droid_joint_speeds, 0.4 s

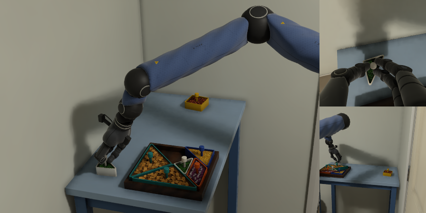R joints 108 24 -120 80 -60 -8 -111, 1043 -188 61, 49 -11 -87, -22 -98 0, 7, tips 0 -17 176, 15 14 178, -15 12 178. Torso joints 568. Base. Camera 314 1020 931, 35 -83 -44, -93 -37 -4

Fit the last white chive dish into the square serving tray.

[0.02, 0.01, 0.01, 0.01, -0.01, 0.01, -0.01, 1.00, 0.000, 0.008, -0.003, 0.000, -0.006, -0.002, 0.000, -0.007, -0.001, 0.000, 0.000, 0.000, 0.000]
